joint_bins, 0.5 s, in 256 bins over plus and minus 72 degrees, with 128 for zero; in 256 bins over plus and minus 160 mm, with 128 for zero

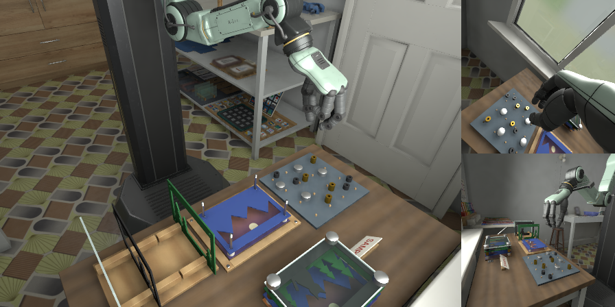R joints -12 15 97 0 -75 0, 660 139 927, 0 0 -100, 98 21 0, 20, tips 20 36 148, 31 75 150, 8 76 150, -13 49 80. Torso joints 735. Base. Camera 1057 -388 1304, -65 45 -61, 57 82 1

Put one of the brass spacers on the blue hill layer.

128 128 128 128 128 128 45 128 128 128 128 128 128 128 128 128 128 128 128 92 128 128 128
